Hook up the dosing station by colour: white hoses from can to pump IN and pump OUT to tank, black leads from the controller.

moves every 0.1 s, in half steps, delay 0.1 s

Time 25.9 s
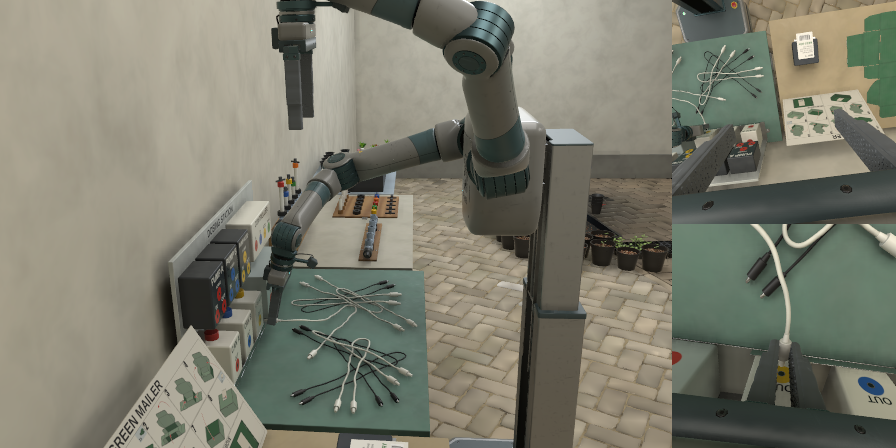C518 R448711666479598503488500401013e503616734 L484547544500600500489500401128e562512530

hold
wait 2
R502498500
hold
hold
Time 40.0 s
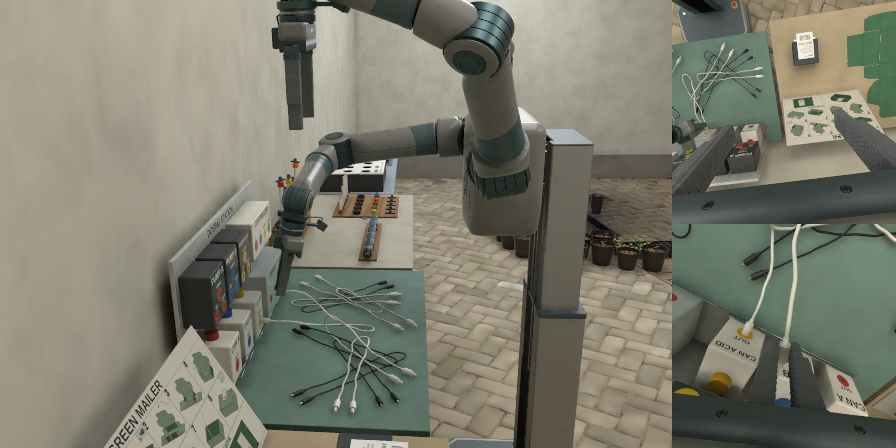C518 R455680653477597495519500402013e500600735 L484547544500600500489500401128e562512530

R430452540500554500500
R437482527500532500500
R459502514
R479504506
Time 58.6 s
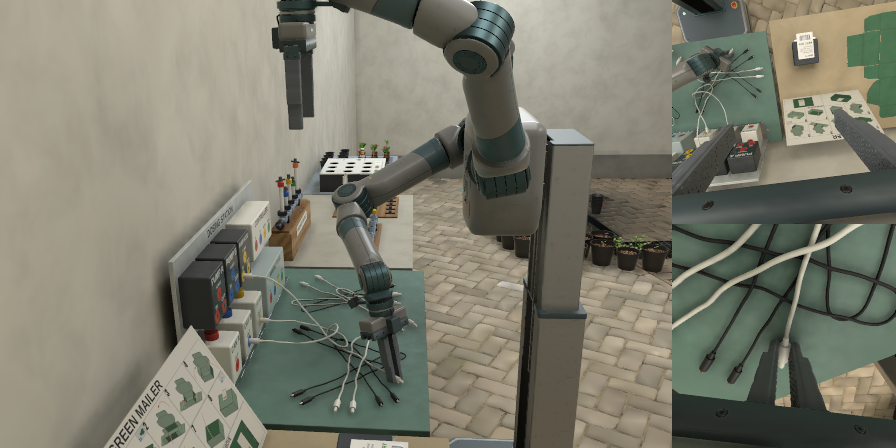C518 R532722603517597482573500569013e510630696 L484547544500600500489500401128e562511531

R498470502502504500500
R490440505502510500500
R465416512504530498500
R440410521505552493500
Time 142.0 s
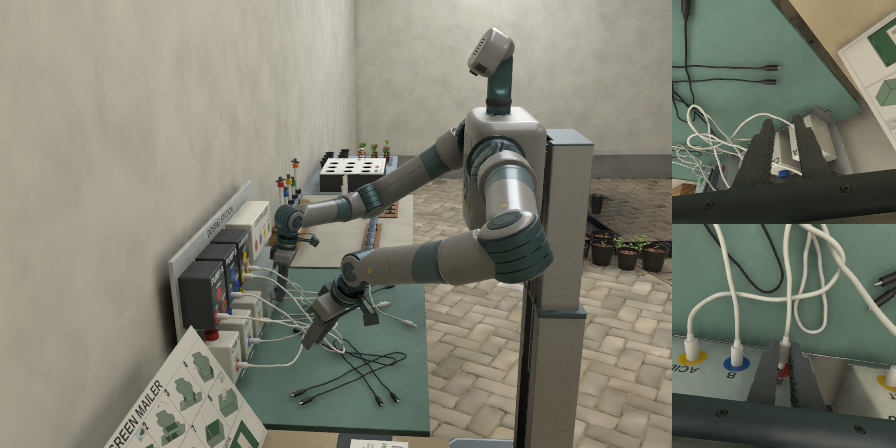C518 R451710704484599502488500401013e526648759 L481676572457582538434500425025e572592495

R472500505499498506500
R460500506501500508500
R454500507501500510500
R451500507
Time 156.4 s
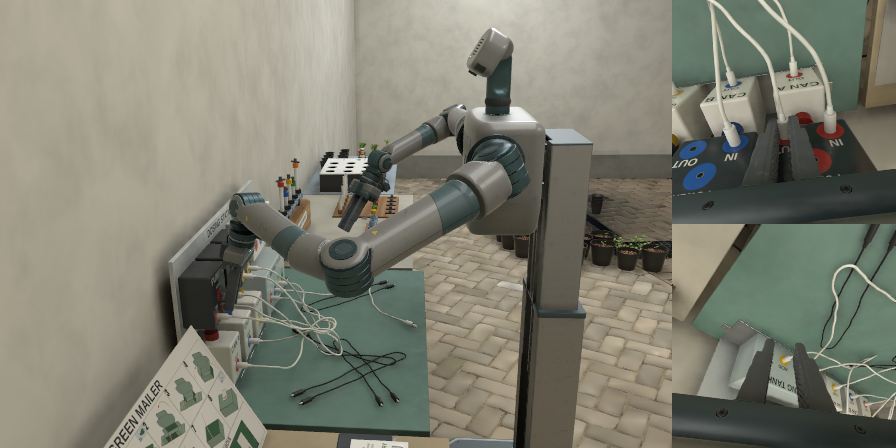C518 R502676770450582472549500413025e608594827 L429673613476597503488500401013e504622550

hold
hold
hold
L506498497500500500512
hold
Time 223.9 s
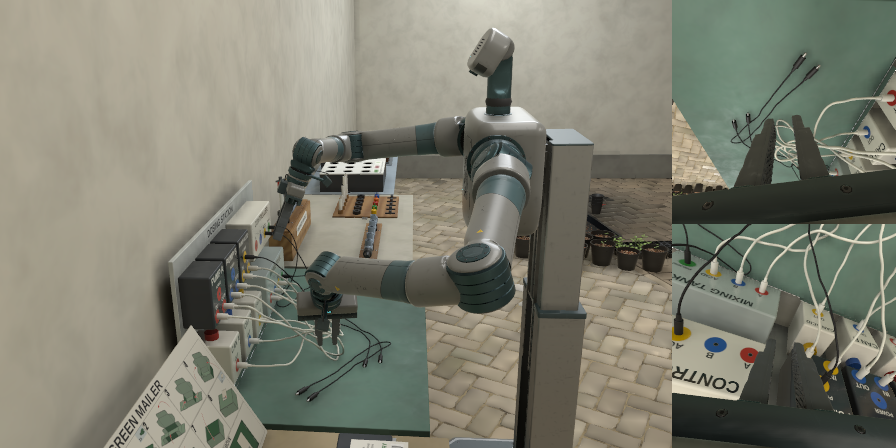C518 R454654692461592495514501401022e512604770 L491683585501586552400500501022e560608500

R570510613496472515500e611512639 L539522540492594503500
R573514615495474513500 L536522538490594503500
R573518615495478513500 L536522536490594505500
R573522615497480510500 L534522535493594507500
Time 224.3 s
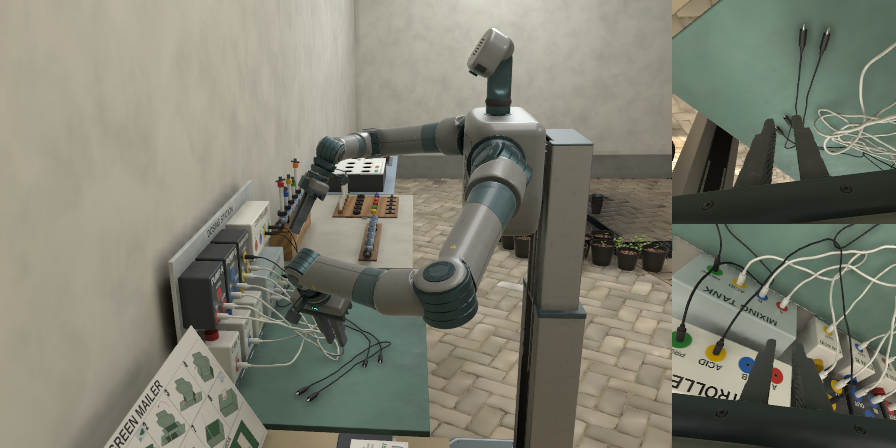C518 R465656711455588486530500405022e530606794 L497687592525588540415500553022e547619508

R573526615497482510500 L532522533495594507500
R573530615497484508500 L530524533495594507500
R572532613497486508500 L528522533495594507500e425530572
R572534613497486506500 L526522533497594508500
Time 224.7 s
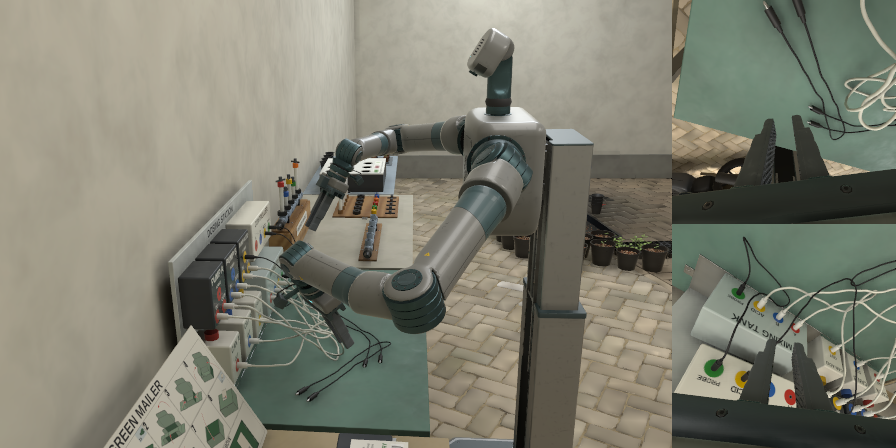C518 R477661730451585479540501408022e555607812 L502691598539590520456500590022e534626519

R572536613496488504500 L524522534499594508500
R572540613496490504500 L522524534499594508500e439514565
R572542611498492504500 L522524534501594510500e436498563
R570542611498494504500 L520522534501594510500e434480559
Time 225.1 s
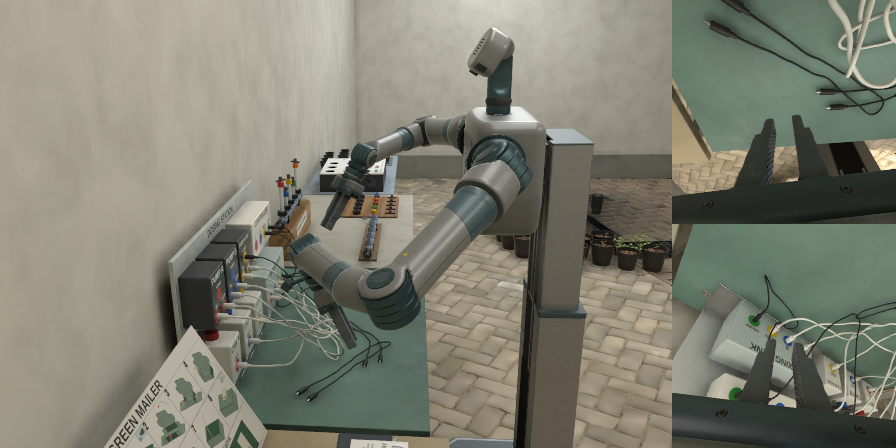C518 R489668749450583474546500411022e581602823 L506695603539592497509500600022e524630530

R568540605 L520522534503594508500e440482559
R560536594498496502500 L518522536505594508500e444482560
R546528572 L518524536507594505500e448482558
R529516541 L516522537507592505500e454486557
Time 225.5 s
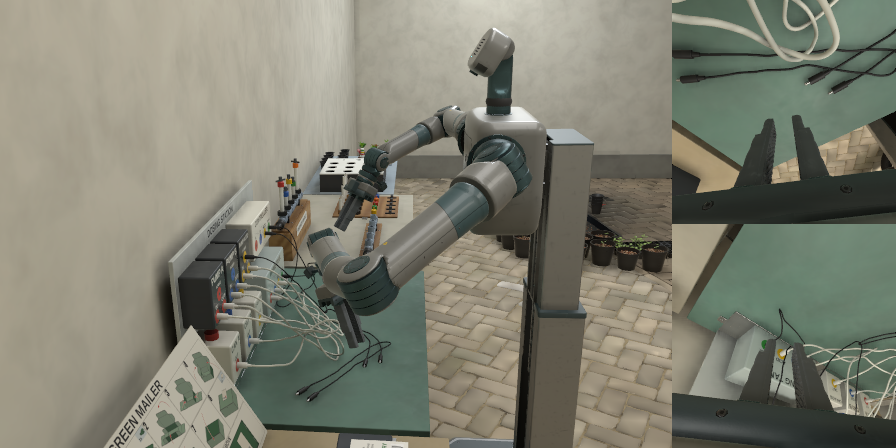C518 R499674766450582472549500413022e602595826 L509699610527594480560500580022e513628540

L516524538507592505500e452478557
L516522540509592505500e458480557
R502498498 L517522542508594503500e458476557
L517522542508594501500e460474557
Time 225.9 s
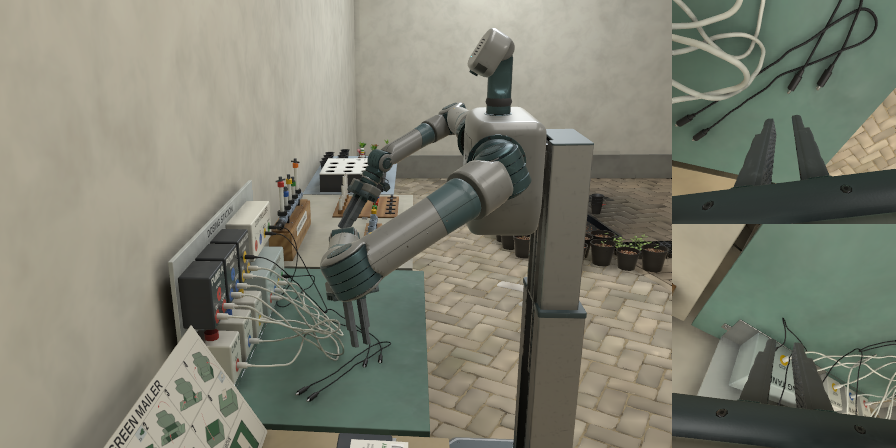C518 R502676770449582472549500413022e607592827 L511703616511596473593500537022e505625550

L516526540508588501500e467482552
L514534535508574499500e471480547
L513534525506554499500e476480539
L507522513504530500500e483482526
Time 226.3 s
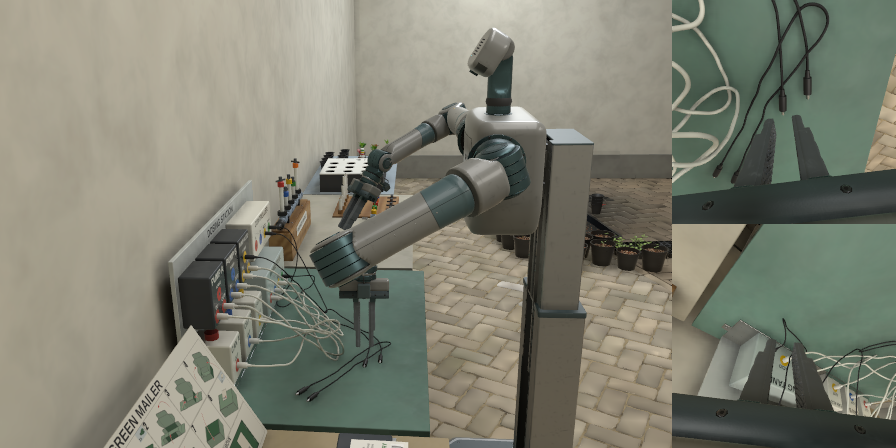C518 R502676770450582472549500413022e607592827 L514708623497597475599500489022e499621559

L504510504
hold
hold
hold
hold
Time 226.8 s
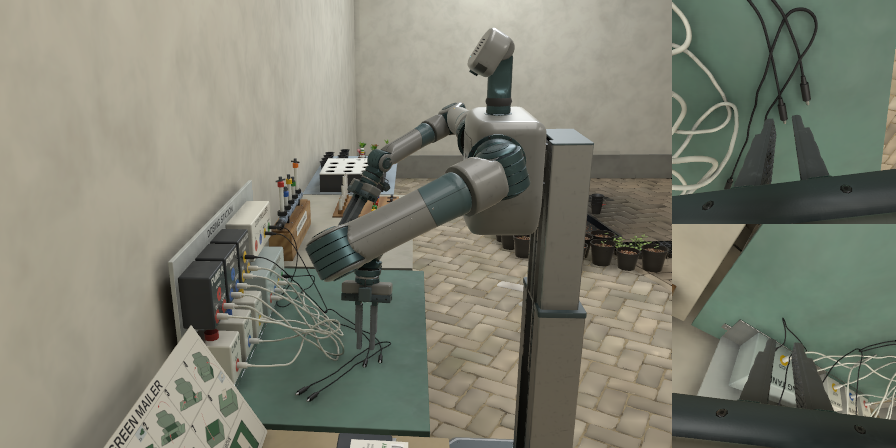C518 R502676770450582472549500413022e607592827 L514711624495597476598500480022e497619562

hold
R504498496 L502500496
R503498494 L501500494
hold
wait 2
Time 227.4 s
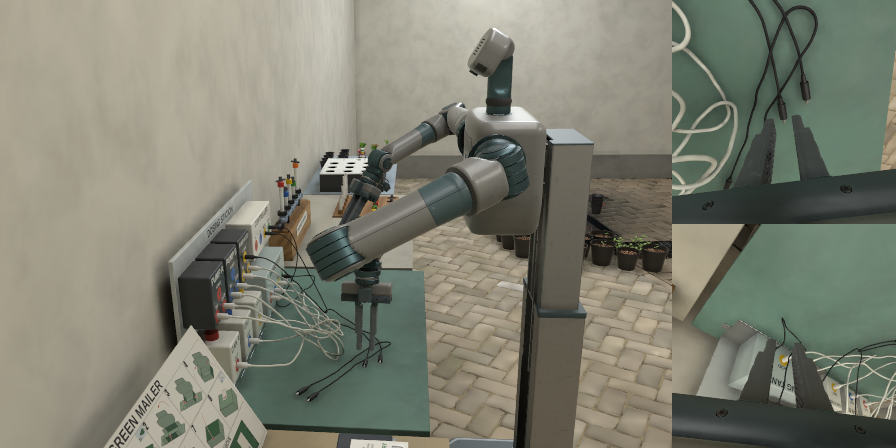C518 R502676770450582472549500413022e607592827 L514711624495597476598500480022e498619562

L502502498502500500496
L502520500508500499500e499490492
L502540500516500496500e499478486
L500550500518500496500e499478488
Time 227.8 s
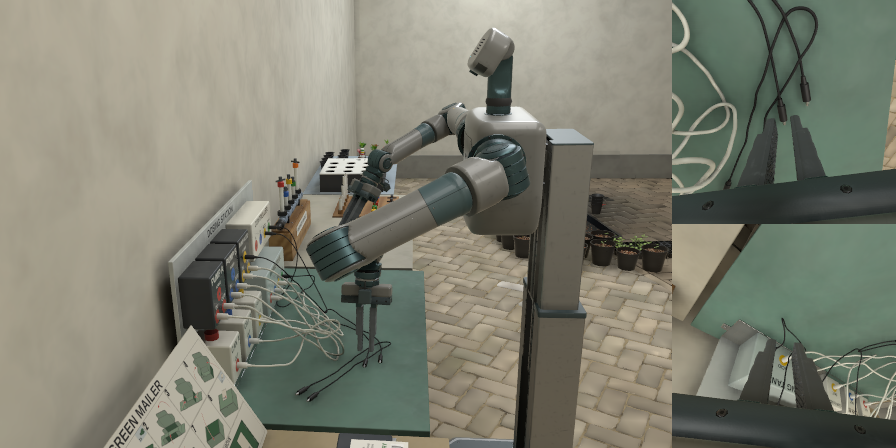C518 R502676770450582472549500413022e607592827 L514713624496598478598500480018e498619561

L500546500514500499500e499486490
L500536500510500499500e502498496
L502526498
L502514498
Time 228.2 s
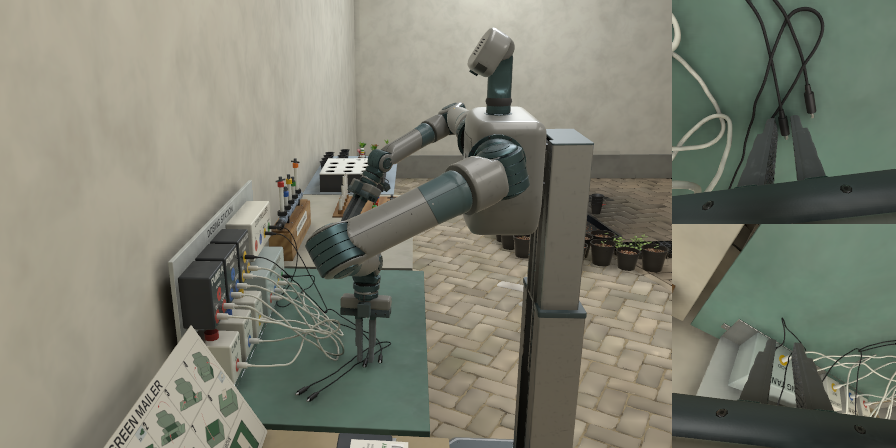C518 R502676770450582472549500413022e607592827 L514720624497599486598500480018e498616560

hold
hold
L502502498500500500482
hold
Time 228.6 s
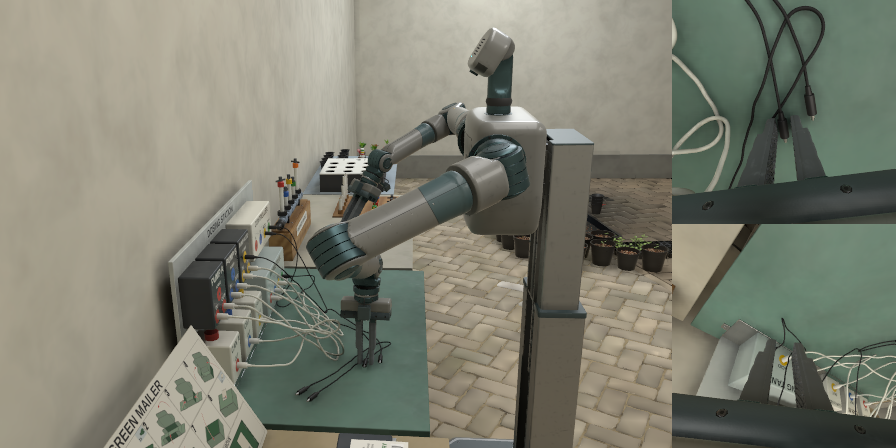C518 R502676770450582472549500413022e607592827 L514721624497599487598500480014e498617559

hold
hold
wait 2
L505494513
L509486531
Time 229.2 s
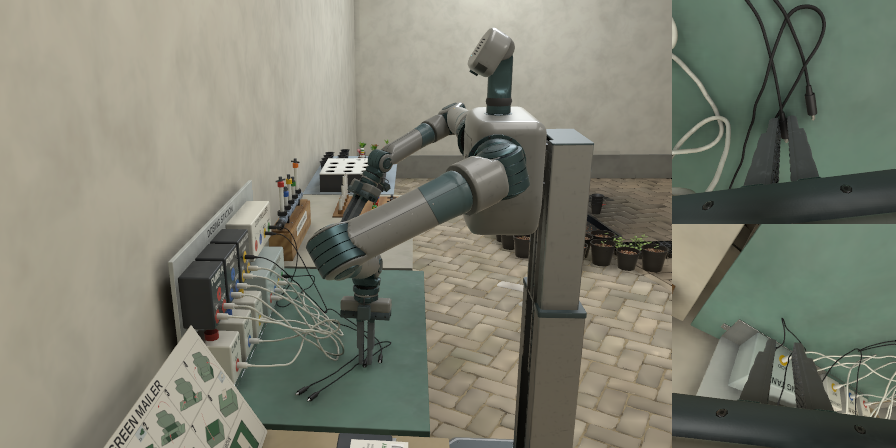C518 R502676770450582472549500413022e607592827 L514721624497599487598500480011e498617559

L512486553
L515490563
L514502559
L511510549500500500510
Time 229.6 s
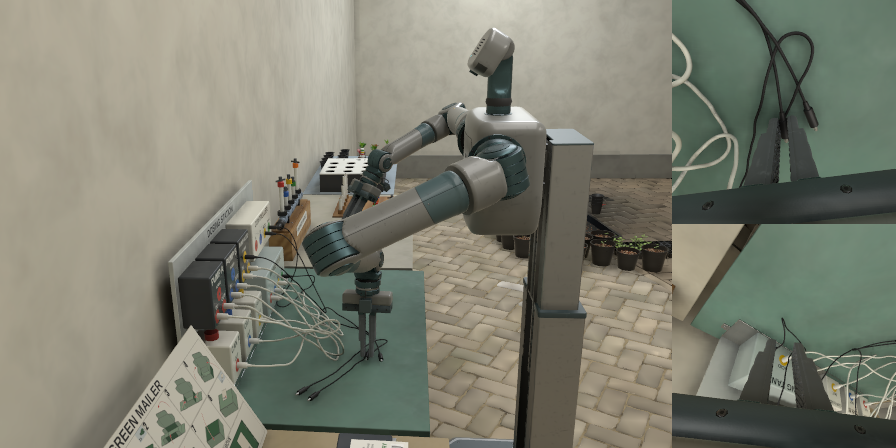C518 R502676770450582472549500413022e607592827 L516720633497599486598500480011e495618567

L507510531500500500508
hold
hold
L504496500
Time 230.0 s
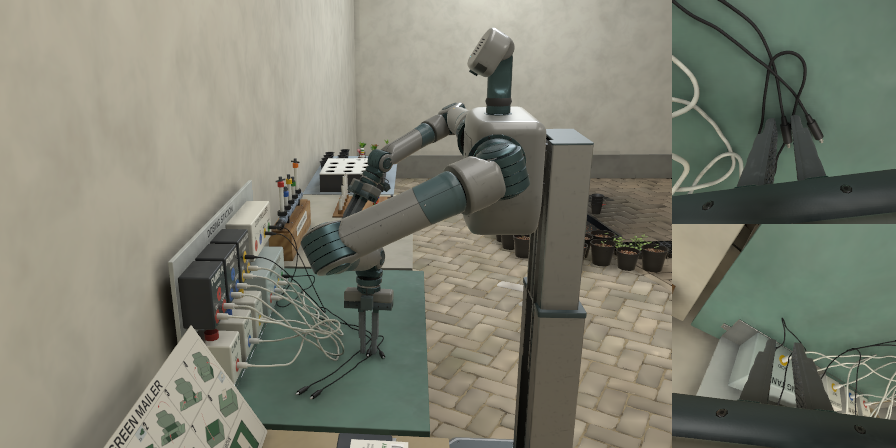C518 R502676770450582472549500413022e607592827 L517721638497599486598500480019e494620574

L502474500
L502452500
L500434498
L502434496
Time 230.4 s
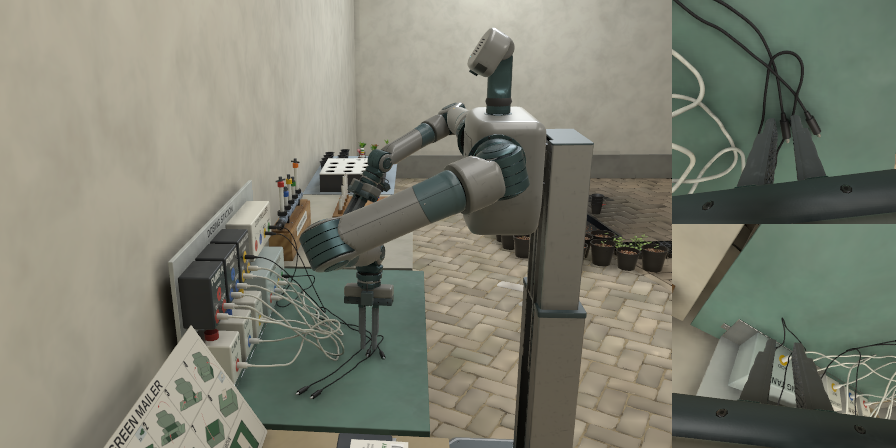C518 R502676770450582472549500413022e607592827 L517717638497599486598500480019e493618574

L502452496
hold
hold
hold
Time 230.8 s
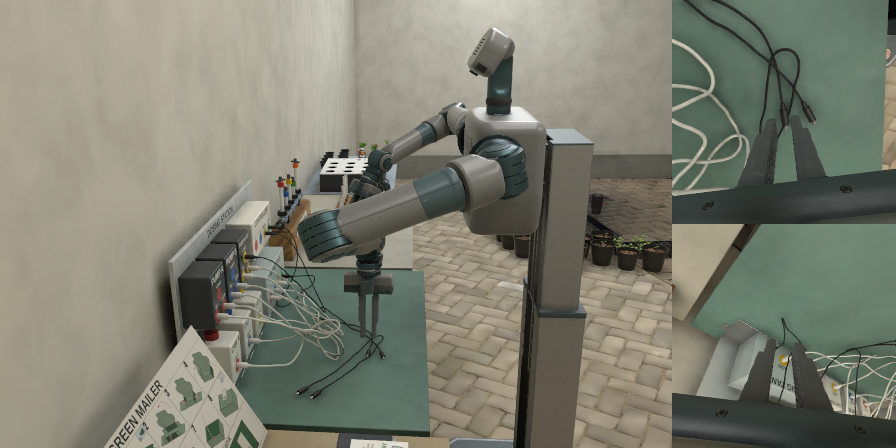C518 R502676770450582472549500413022e607592827 L517709638497599486598500480019e492613573

hold
L513498495496488500503
L525496487494474501500
L540494480488458501500
L546494475486450501500
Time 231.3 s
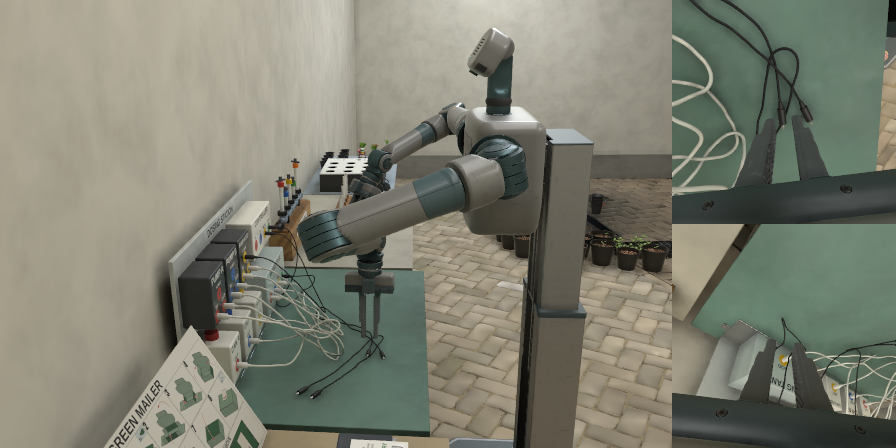C518 R502676770450582472549500413022e607592827 L518709637498599484599500486022e492614573

L544504477486456500500
L534514482490466499500
L521514490494480499500
hold
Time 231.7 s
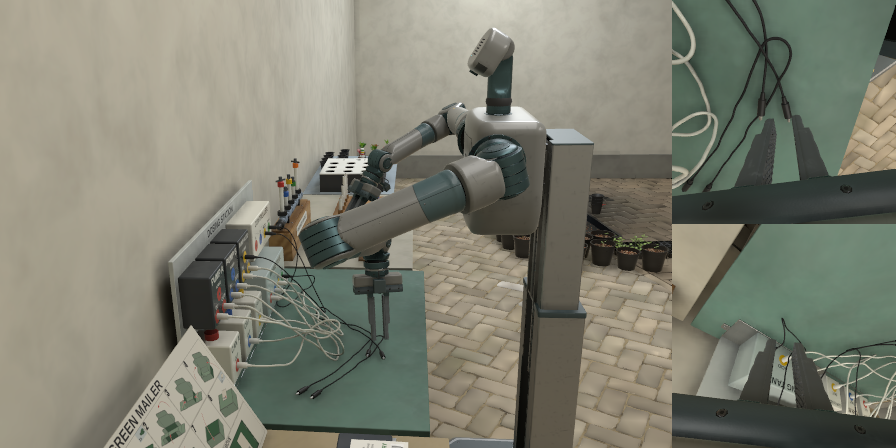C518 R502676770450582472549500413022e607592827 L525709634503597477599500511022e493618574

hold
hold
hold
L502522498500500502500
L500542500
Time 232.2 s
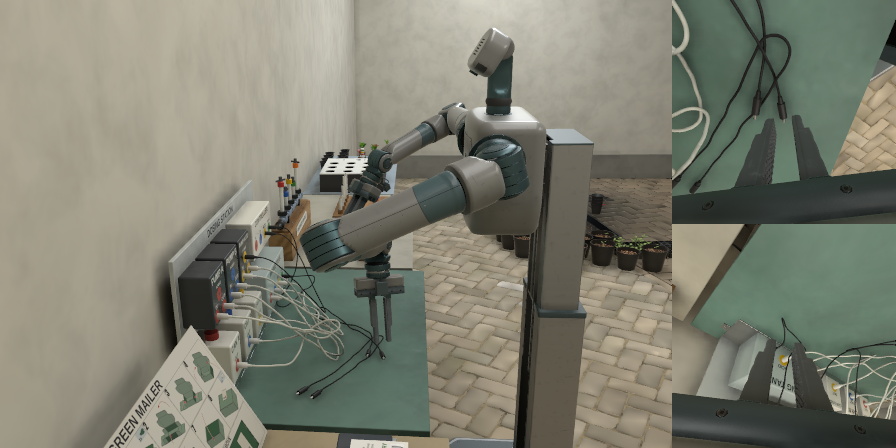C518 R502676770450582472549500413022e607592827 L526711634504597476599499516022e493619575

L500554500
L500550500
L500538498
L502528498
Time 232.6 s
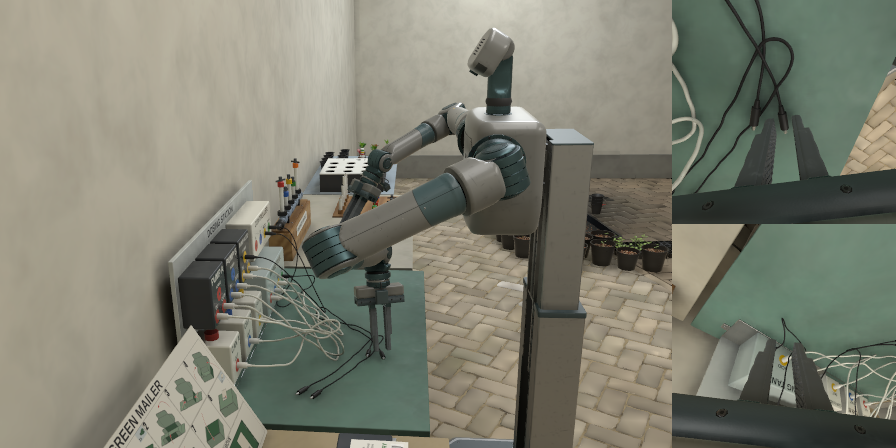C518 R502676770450582472549500413022e607592827 L526718634504597476599500516022e495624576

hold
L502506498
hold
L500500498500500500478
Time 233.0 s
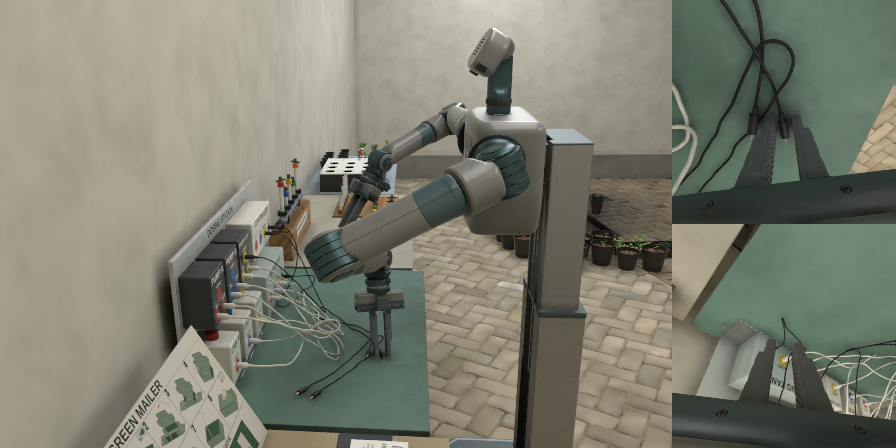C518 R502676770450582472549500413022e607592827 L526722634504597476599500516022e495626576

hold
hold
hold
hold
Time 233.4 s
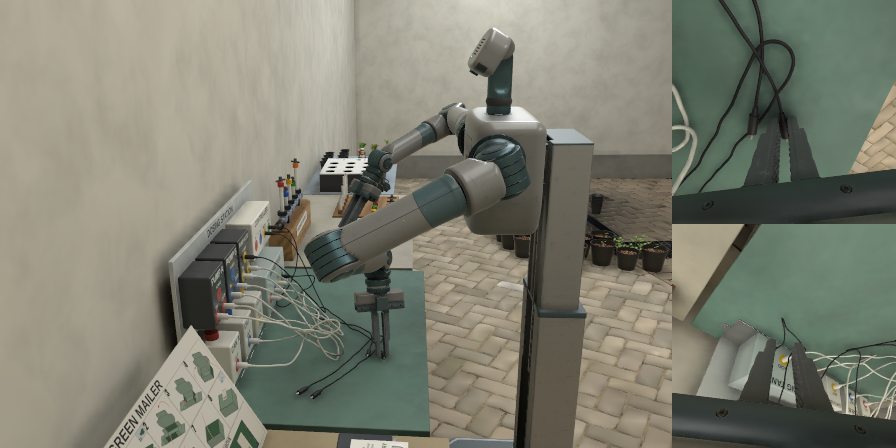C518 R502676770450582472549500413022e606592827 L526722634504597476599500516011e495626576

hold
L511474491500488500500
L524452483500476500500
L551448466500452500500
L572462454500432500500
L577476449500416500500
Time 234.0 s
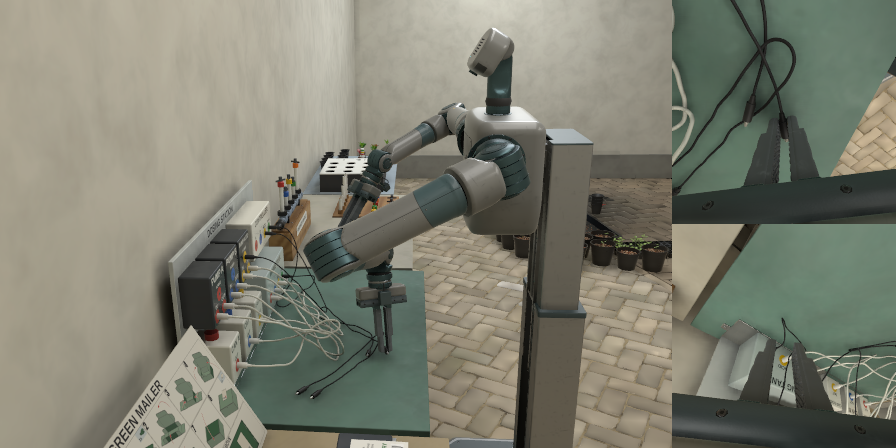C518 R502676770450582472549500413022e606592827 L529716632507597477596500528011e496624572

L567484453500410500500
L544480463500408500500
L517474474500408498500
L489466487498408500500
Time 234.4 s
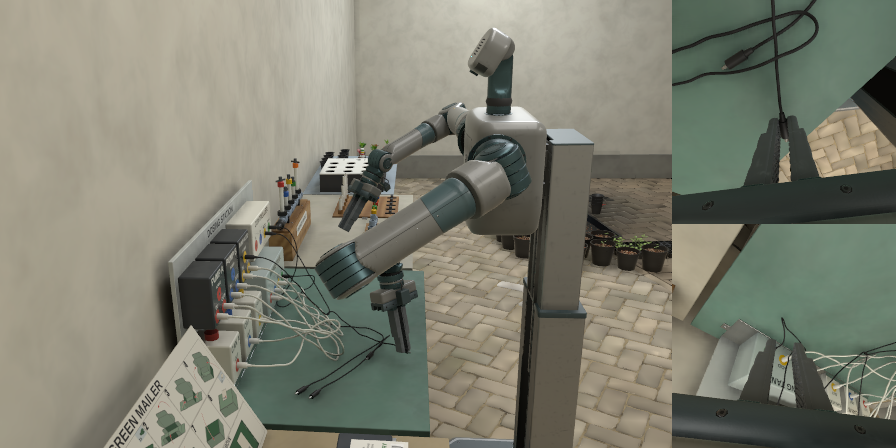C518 R502676770450582472549500413022e607592827 L540713624517597483571500570011e503628557

L465460496500408500500
L444452504500408500500
L429448510500408500500
L419444515500408500500
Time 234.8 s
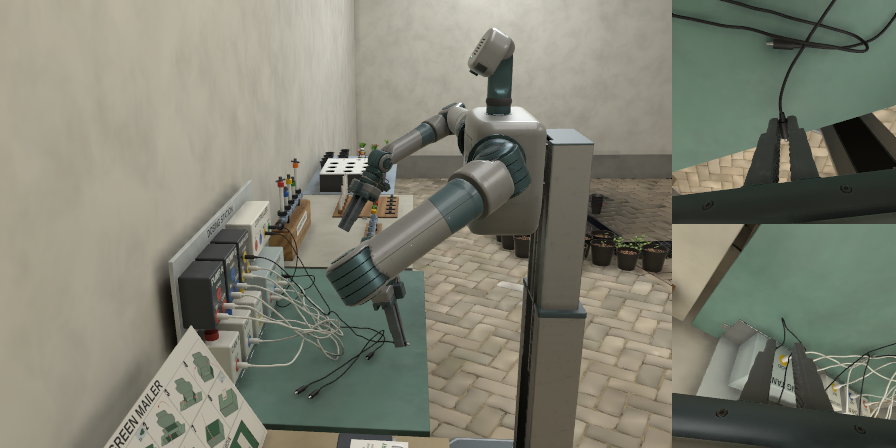C518 R502676770450582472549500413022e607592827 L536706623523597494525500597011e509625545

L415444515500408500500
L413442515500408500500
L411442516500408500500
L411442516500410502500
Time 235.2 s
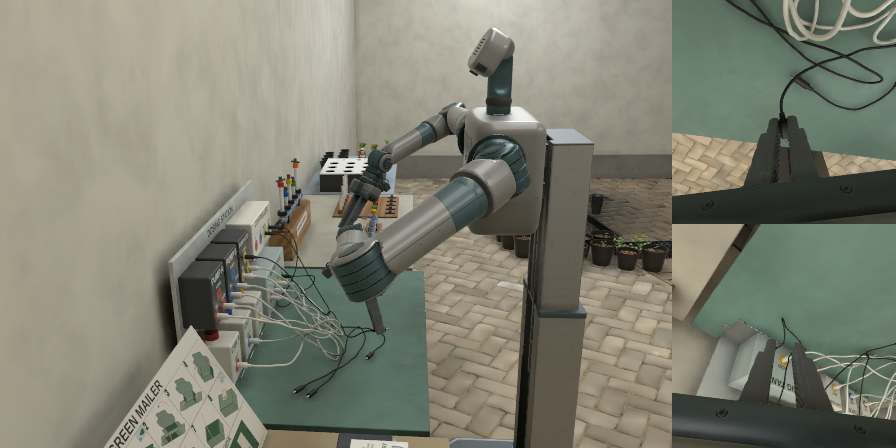C518 R502676770450582472549500413022e607592827 L522697626524597506472501596011e511619538

L411442514500410502500
L409442514500408502500
L409442514500408500500
L409444512500408500500
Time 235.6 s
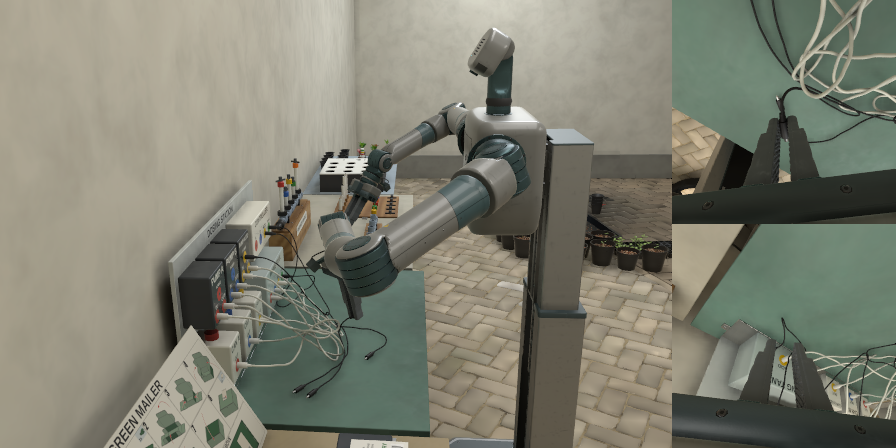C518 R502676770450582472549500413022e607592827 L506688629517597517427500568011e513615534

L409442512500408500500
L407442512500408502500
L407442512500408502500e481474514
L409442510500408502500e478472518
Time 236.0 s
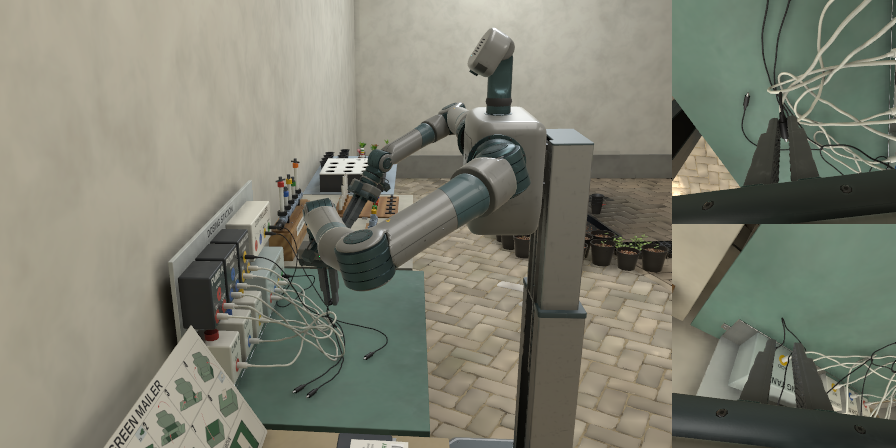C518 R502676770450582472549500413022e607592827 L491678631506597523402501521011e512611534

L406442508500408500500
L408442506500408500500
L408442508500408500500
L408442506500408502500
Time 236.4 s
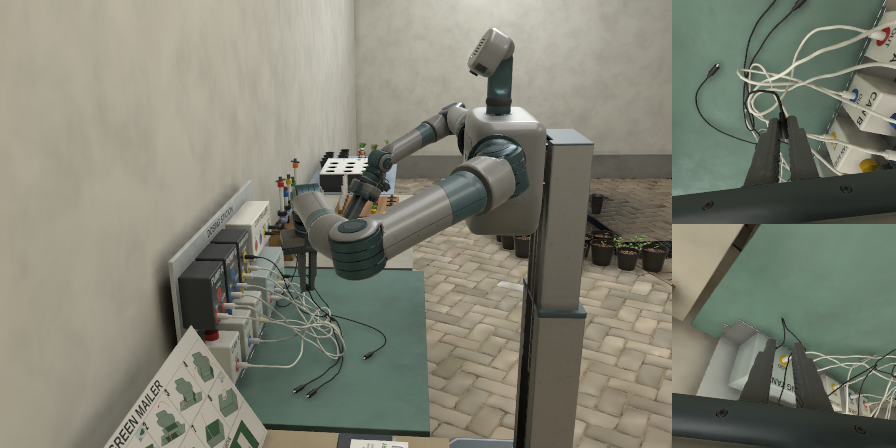C518 R502676770450582472549500413022e607592827 L475669633493597523405501469011e508607537

L408442506498408502500
L410442506498408502500
L410442506500408500500e458466561
L410446504500408500500
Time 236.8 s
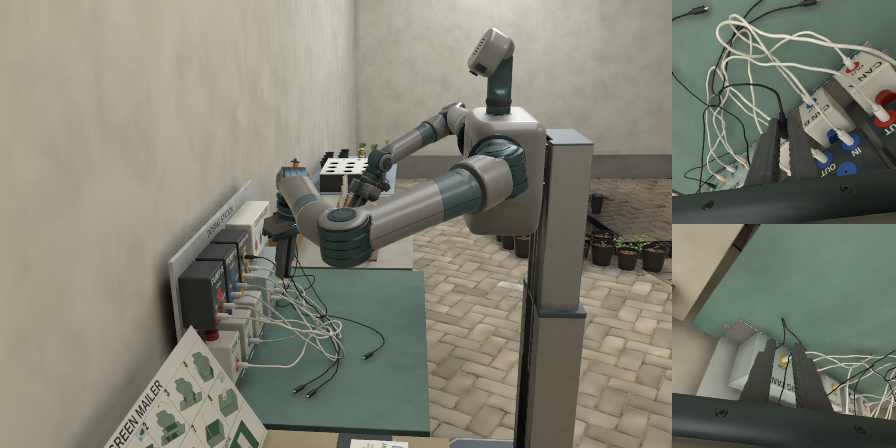C518 R502676770450582472549500413022e607592827 L459659634483597516434500425011e502603545

L412456501500412502500
L424490502500432502500
L440524502500456502500
L458548501500478502500
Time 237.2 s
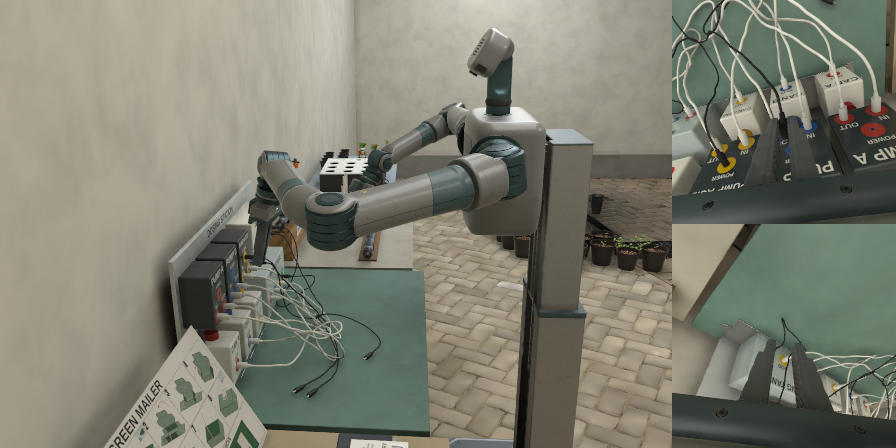C518 R502676770450582472549500413022e607592827 L444652635478597505478500402011e496599555

L470552499
L484538498
hold
L500506500500500500500
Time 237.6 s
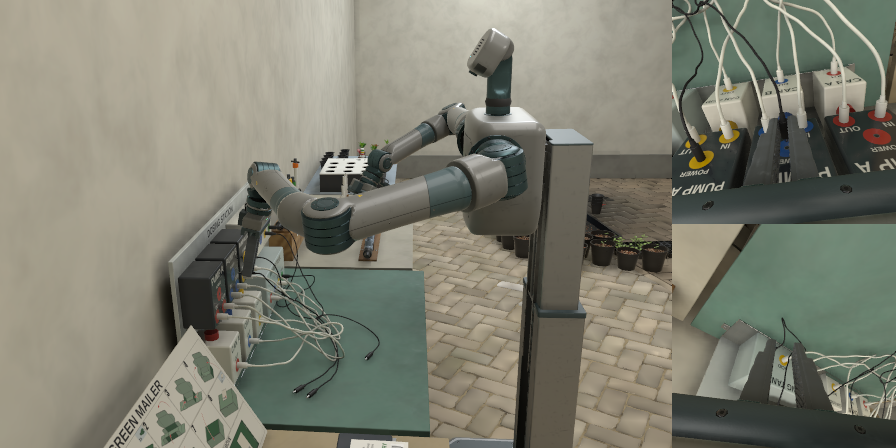C518 R502676770450582472549500413022e607592827 L438660636477597503488500401011e495603559

hold
hold
hold
L496496498
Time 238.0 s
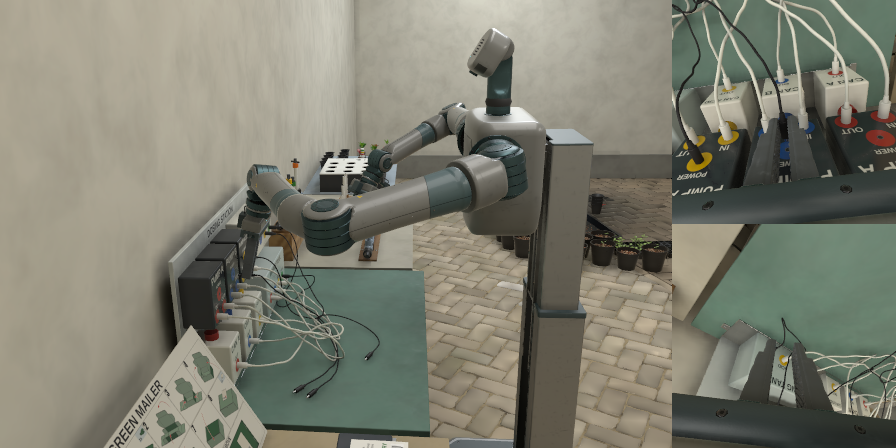C518 R502676770450582472549500413022e607592827 L437661636477597503488500401011e494603560

L488494499
L484492500
L484494502
L486496500
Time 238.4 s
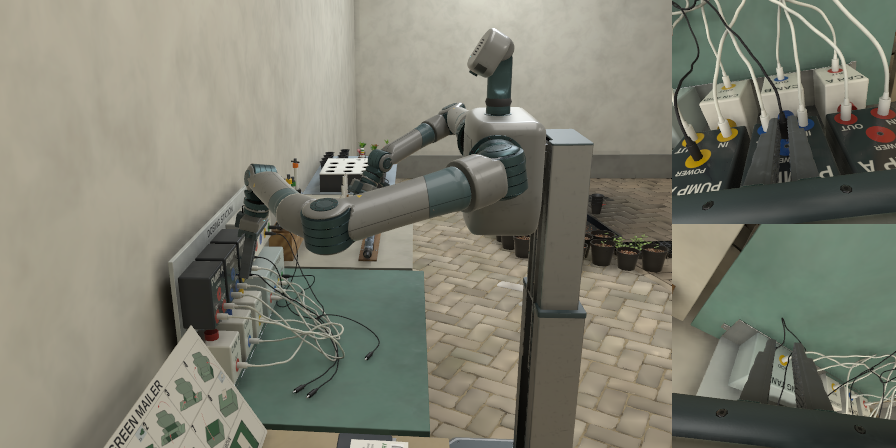C518 R502676770450582472549500413022e607592827 L436661636477597503488500401011e494603561

L488498499500500502500
L482498500500500504500
L472498501501500506500
L466498502
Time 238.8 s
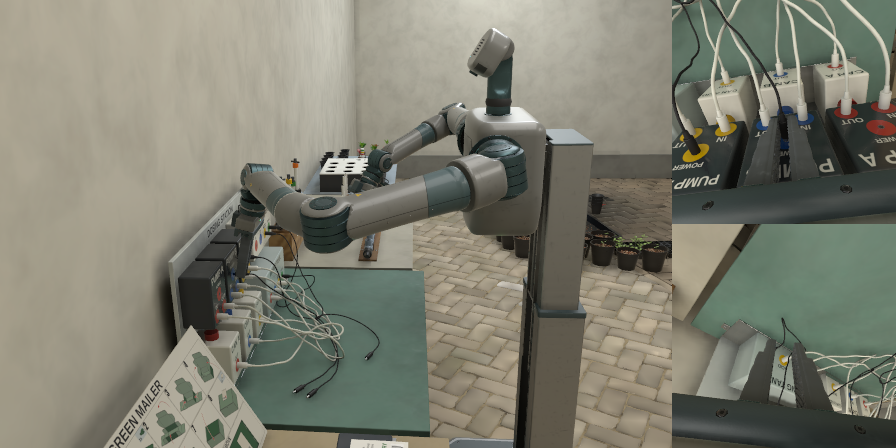C518 R502676770450582472549500413022e607592827 L434661636477597503488500401011e493603562

L464498502501500508500
L470498501
hold
L484498498503500506500
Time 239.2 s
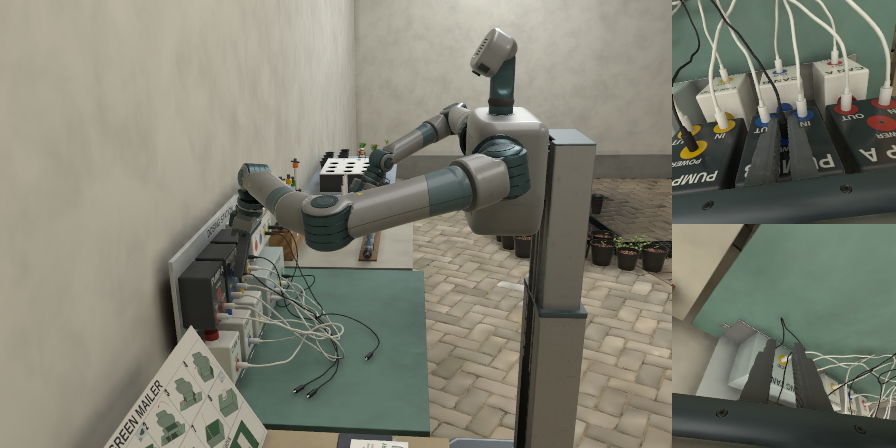C518 R503676769449581472549500413022e606593827 L432661637477597502488500401011e493603564

L498498496502500502500
L504498496
L506498497
L506498497500500502500
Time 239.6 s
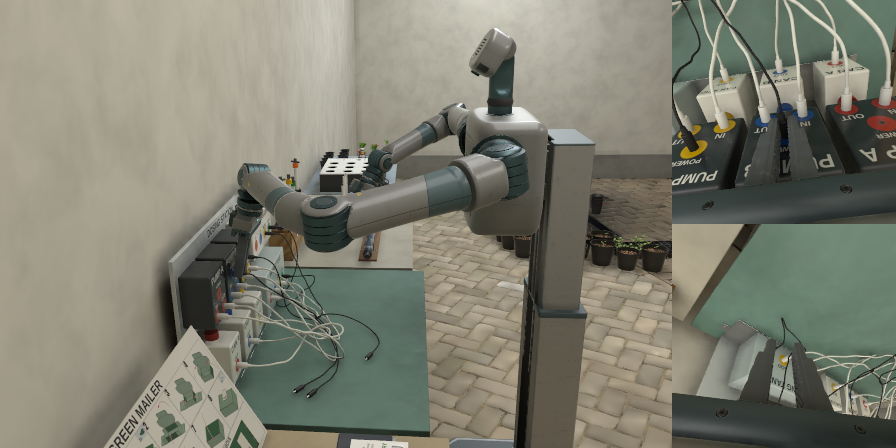C518 R502676770450582472549500413022e606593827 L432661637477597503488500401011e493603563

hold
hold
hold
hold
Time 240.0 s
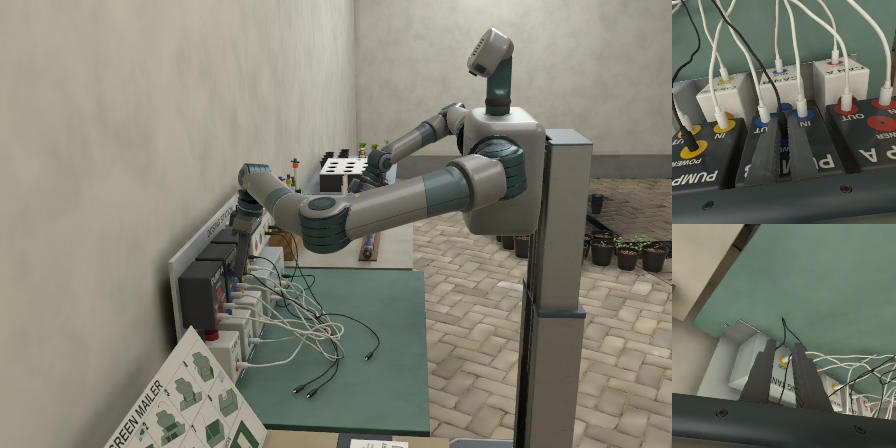C518 R502676770450582472549500413022e607592827 L432661637477597503488500401011e493603563

L504498498500500500511
hold
hold
hold
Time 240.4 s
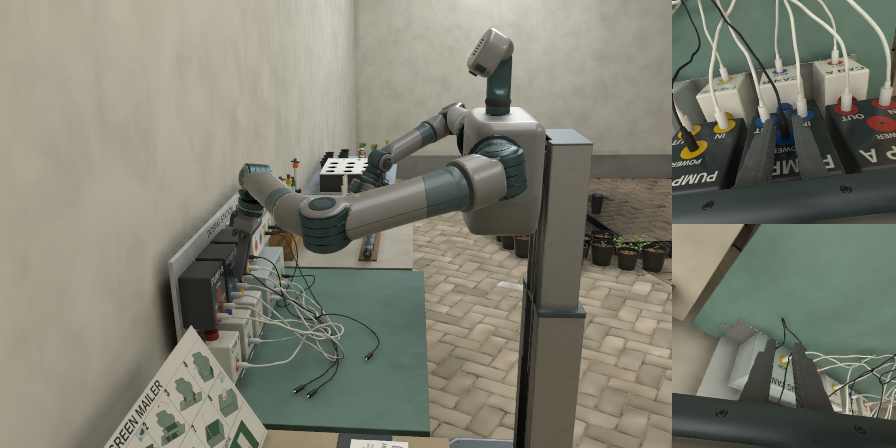C518 R502676770450582472549500413022e607592827 L432661637476597503488500401022e493603562

L506496497500498500500
L524478495500492500500e500486496
L550462495500480500500e502476486
L586464491500456500500e504484483
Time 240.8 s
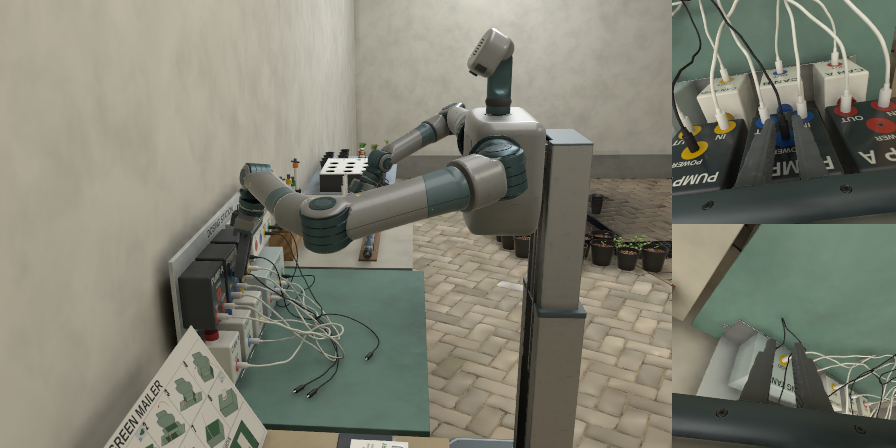C518 R502676770450582472549500413022e607592827 L433660637476597502489500401022e493603562

L614480490500434500500
L629502488500418500500
L634516490500412500500e500500500
L634532490500414500500e496480502
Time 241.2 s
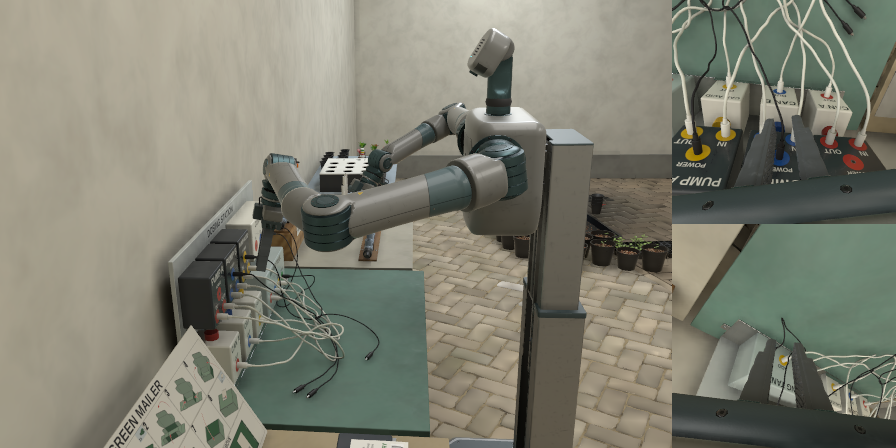C518 R502676770450582472549500413022e607592827 L450656635476597495521500402022e494602559

L632544490500420498500e493468509
L632560490500430498500e495490509
L628570492500440498500e497518510
L622580493500452498500
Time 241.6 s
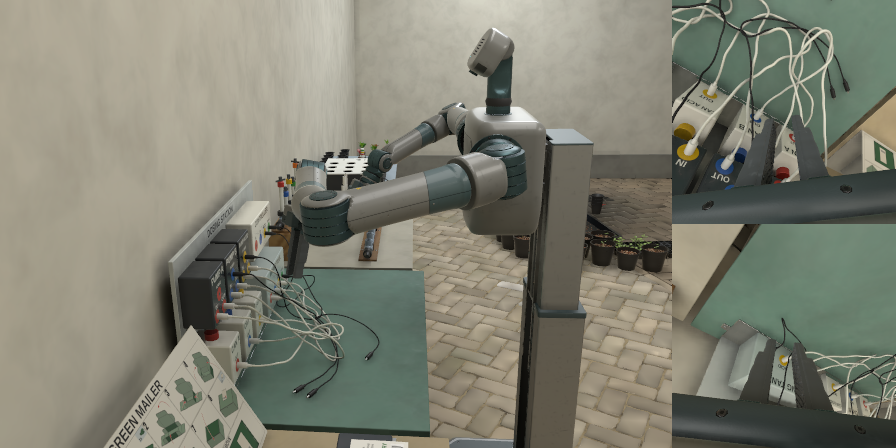C518 R502676770450582472549500413022e607592827 L471663634481597485563500422022e494599560

L614588494500462498500
L606596495502472498500
L600600495502478498500
L598602496500484500500
